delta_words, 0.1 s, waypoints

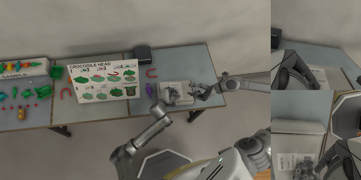R 312 1029 437, -92 21 32, 6 91 -42, 31, tips 13 18 134, 16 83 135, 7 47 80, -11 44 71. L 246 1116 440, 75 64 16, 19 2 -98, 5, tips 16 -35 134, 17 -66 135, 7 -47 80, -11 -43 71. Base. Camera 1209, -2 92 39, 100 2 0

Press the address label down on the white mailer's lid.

R right 1 close 1t500500500i500500500m500500500r500500500 L down 6 tipnear 1t500499500i500499500m500500500r500500500 B501500500
